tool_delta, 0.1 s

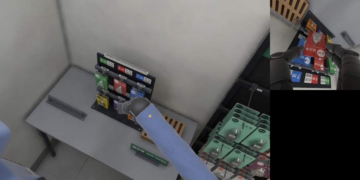R 70 1183 707, -4 84 55, -98 8 -20, 70, tips 0 -47 175, 15 43 177, -15 48 177. Base. Camera 1533, 6 82 56, 100 -8 0

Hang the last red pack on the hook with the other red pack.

R481530493509502515485t500503499i500500500m500495499 B500500500
